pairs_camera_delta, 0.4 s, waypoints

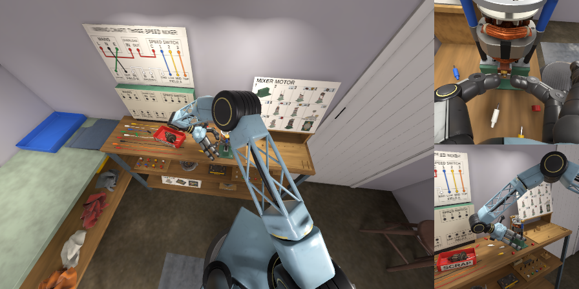R 6 -19 910, 84 40 38, -12 81 -58, 15, tips 0 -22 158, 30 113 165, 0 16 160, -30 114 165. Camera 806, 0 -58 -81

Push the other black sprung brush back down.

position x=-3 y=+0 z=+0 grip=+2 thumb thumb_x=+0 thumb_y=+2 thumb_z=+0 index index_x=+0 index_y=+11 index_z=-8 middle middle_x=+0 middle_y=+3 middle_z=+0 ring ring_x=+0 ring_y=+10 ring_z=-8
